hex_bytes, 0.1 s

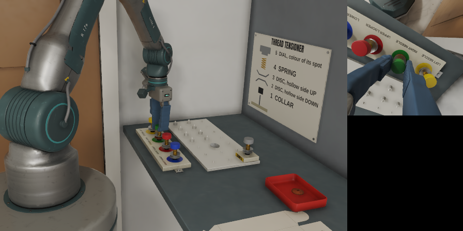R -44 455 1182, 1 100 1, -53 -1 85, 28. Base. Camera 517, 1 33 94, 100 -2 0

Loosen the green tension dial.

8277FB80C8027FE52EFF4800800800
